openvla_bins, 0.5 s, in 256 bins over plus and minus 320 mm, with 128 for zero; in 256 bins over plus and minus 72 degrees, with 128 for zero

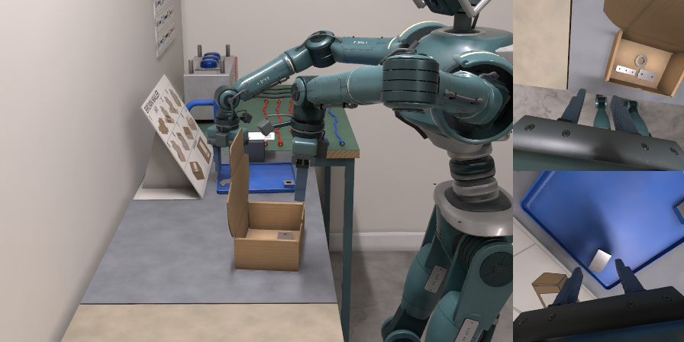R -80 -7 2028, 1 94 33, 90 13 -41, 57. L 91 40 1449, -7 94 34, 11 -33 94, 45. Base. Camera 727, -2 -94 -34

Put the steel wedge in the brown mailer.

129 134 130 129 188 149 109 128 128 128 128 128 128 103 128 128 128
